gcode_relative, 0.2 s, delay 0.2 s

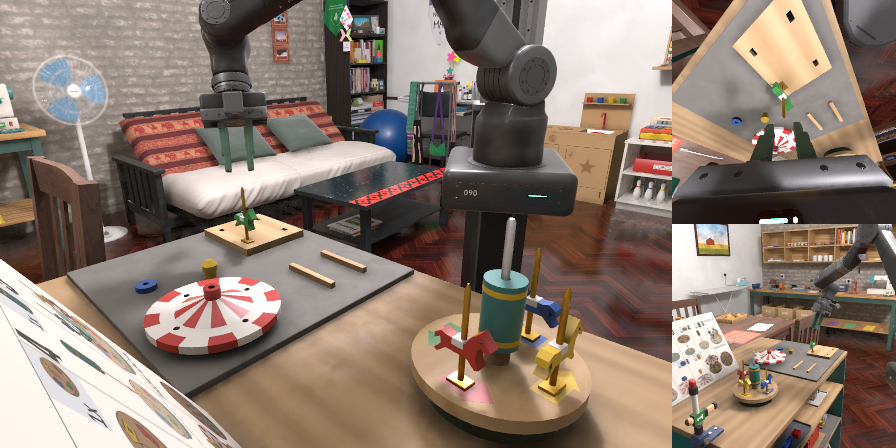R 424 -461 166, 36 20 -91, -49 87 0, 27. Base. Camera 1096 -72 325, -89 -29 -34, -30 95 -3

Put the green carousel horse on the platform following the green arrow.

G91 G1 X-0.4 Y-0.3 Z-0.7
